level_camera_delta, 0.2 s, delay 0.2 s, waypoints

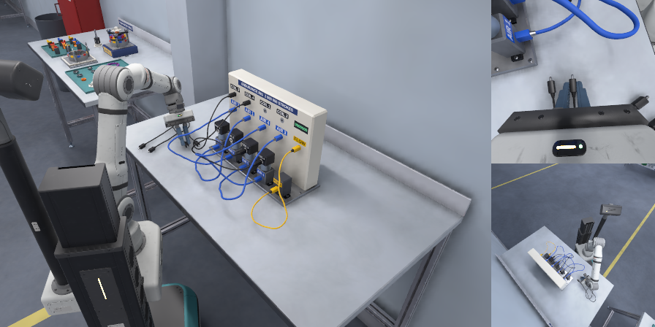R -242 786 1244, 24 86 -44, -88 -1 -48, 13. Base. Camera 811, 0 58 81, 100 0 0

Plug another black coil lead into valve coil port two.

R484419516493480495488 B501500500
